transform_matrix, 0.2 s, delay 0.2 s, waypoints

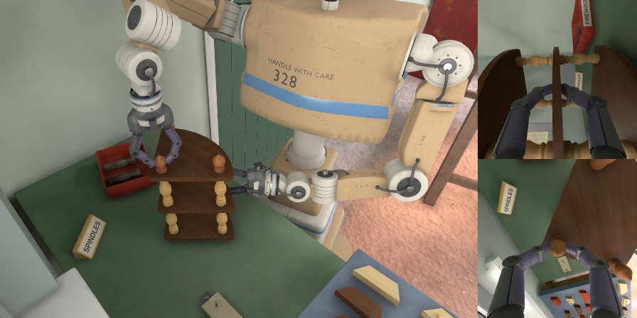R 435 -230 289, 0 0 -100, -76 65 0, 20, tips 0 -18 145, 0 19 145. L 304 -178 137, 36 -93 1, 0 -1 -100, 5, tips 0 11 145, 0 -11 145. Base. Camera 870 202 802, -67 -35 -66, -46 89 0
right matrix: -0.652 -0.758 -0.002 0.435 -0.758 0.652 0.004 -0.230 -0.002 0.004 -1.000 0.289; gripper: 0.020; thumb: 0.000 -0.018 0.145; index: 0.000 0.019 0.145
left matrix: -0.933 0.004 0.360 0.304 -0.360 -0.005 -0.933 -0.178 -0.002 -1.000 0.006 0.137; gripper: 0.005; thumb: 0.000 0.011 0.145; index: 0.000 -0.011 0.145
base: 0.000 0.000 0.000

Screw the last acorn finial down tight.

right matrix: -0.756 -0.655 -0.003 0.435 -0.655 0.756 0.005 -0.230 -0.001 0.006 -1.000 0.289; gripper: 0.006; thumb: 0.000 0.012 0.128; index: 0.000 -0.024 0.118
left matrix: -0.938 0.005 0.347 0.304 -0.347 -0.003 -0.938 -0.179 -0.004 -1.000 0.005 0.137; gripper: 0.000; thumb: 0.000 -0.019 0.126; index: 0.000 0.032 0.113
